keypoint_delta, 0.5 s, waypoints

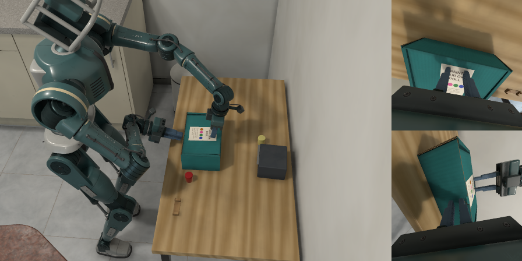R -102 1274 1138, 95 31 -8, 31 -95 -3, 12. L 42 1236 1126, -17 99 2, -9 1 -100, 30. Base. Camera 1346, -2 74 68, 100 3 0

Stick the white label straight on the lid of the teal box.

R500500500 L471502503499501496500501505 B500500500
